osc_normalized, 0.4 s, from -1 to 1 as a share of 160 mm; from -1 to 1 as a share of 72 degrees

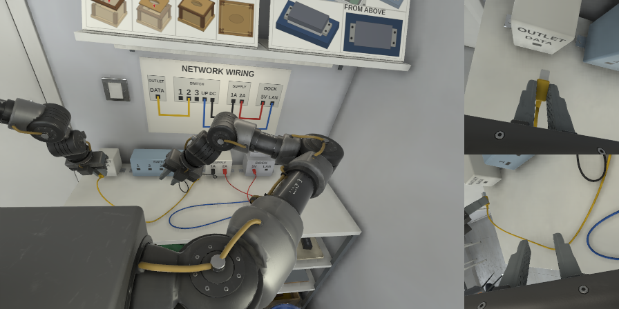R 506 -141 159, 27 55 -79, 0 -82 -57, 31. L 625 124 80, 43 -8 -90, 1 -100 10, 15. Base. Camera -46 -238 654, 81 -15 -57, -11 -99 11

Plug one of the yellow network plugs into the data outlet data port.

[0.000, 0.000, 0.000, 0.000, 0.000, 0.000, 0.43, 0.111, 0.076, -0.138, 0.056, 0.016, 0.000, 1.00, 0.000, 0.000, 0.000]
